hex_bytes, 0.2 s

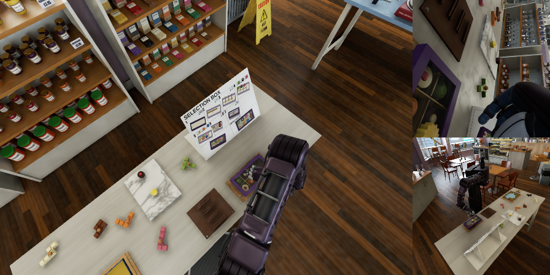R 164 890 252, -16 78 60, -97 -4 -22, 30, tips 13 10 104, 13 68 105, 5 37 62, -8 33 55, -18 33 50. Base. Camera 1008, -6 90 43, 100 6 0

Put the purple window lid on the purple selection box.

7B97F878E800800800A29800800800800800800800800800800800800800800800800800800
